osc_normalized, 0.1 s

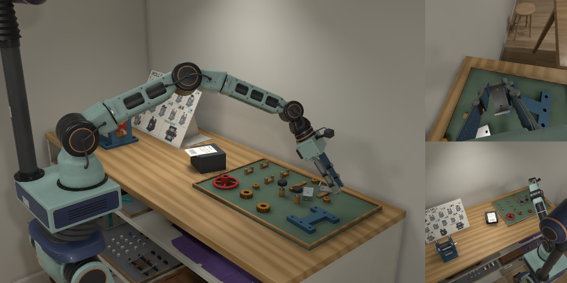R 705 -418 116, 27 -51 -82, -89 -46 -1, 34. Base. Camera -522 -1292 830, 59 72 -36, 77 -63 -1

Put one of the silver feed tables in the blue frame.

[-0.022, 0.014, 0.046, 0.000, 0.000, 0.000, 0.67, 0.000, 0.000, 0.000]
